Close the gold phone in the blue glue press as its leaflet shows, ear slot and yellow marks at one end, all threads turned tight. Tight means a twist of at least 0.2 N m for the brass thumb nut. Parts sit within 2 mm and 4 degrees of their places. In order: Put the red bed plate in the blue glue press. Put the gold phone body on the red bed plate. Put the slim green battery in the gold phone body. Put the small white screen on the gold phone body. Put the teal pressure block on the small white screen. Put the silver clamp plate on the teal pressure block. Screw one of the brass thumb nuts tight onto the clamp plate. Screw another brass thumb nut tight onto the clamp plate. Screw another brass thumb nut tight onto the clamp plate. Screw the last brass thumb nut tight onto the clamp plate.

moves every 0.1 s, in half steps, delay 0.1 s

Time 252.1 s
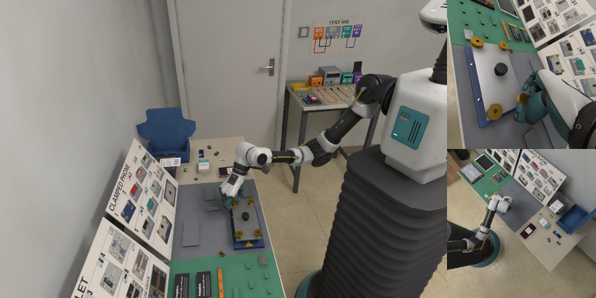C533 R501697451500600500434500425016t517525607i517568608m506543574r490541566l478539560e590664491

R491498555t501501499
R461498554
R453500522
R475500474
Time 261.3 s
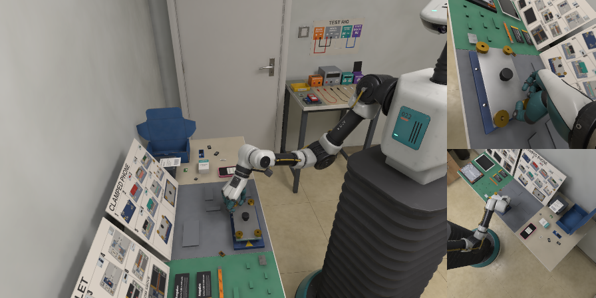C533 R501698449500600500434500425015t517526606i517568608m506543574r490541566l478539560e590665489

R491498560
R465498551
R454500520i499496498
R475500474i500494497
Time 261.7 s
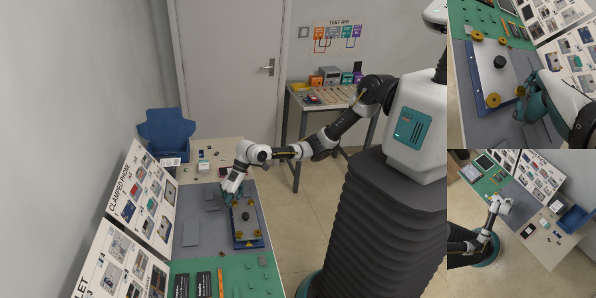C533 R498698458500600500434500425017t517525606i517571609m506543574r490541566l478539560e589661498

R513496442i500498499
R544494444i500500501
R549496480i500501501
R530496517t506503499
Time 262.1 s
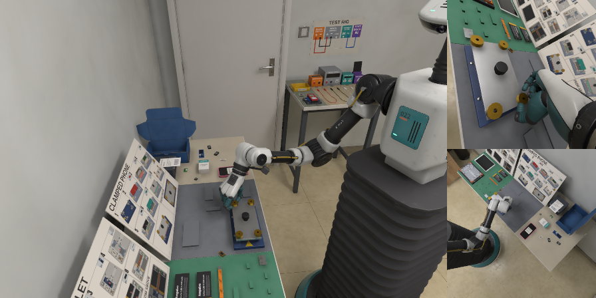C533 R500698451501600500434500425017t515524607i517568608m506543574r490541566l478539560e589663492

R490498550t501501500
R460498552
R454500520i499497499
R475500477i500494498
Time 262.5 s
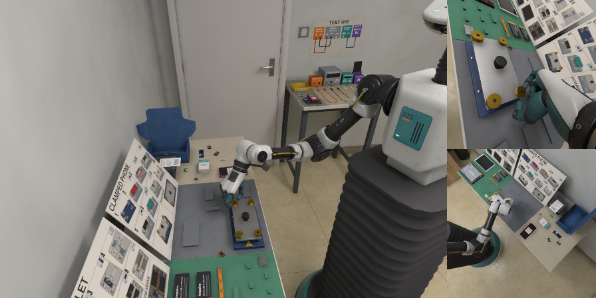C533 R498698458500600500434500425017t518526607i517571609m506543574r490541566l478539560e589662498

R515496443i500498499
R542494444
R534492479
R506490513t504503498i500501500
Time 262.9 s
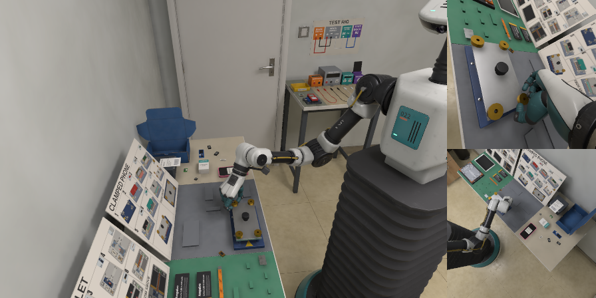C533 R500698451500600500434500425017t516523608i517568607m506543574r490541566l478539560e589663491

R490494529
hold
Rt499500500
hold
